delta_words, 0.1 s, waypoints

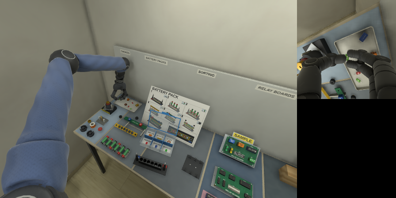R -252 794 922, -13 99 -9, 83 16 53, 0, tips 0 -12 158, 15 10 159, -15 10 160. Base. Camera 845, 1 65 76, 100 -1 0

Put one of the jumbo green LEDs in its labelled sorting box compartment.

R right 0t500502499i500498499m500499499 B500500500
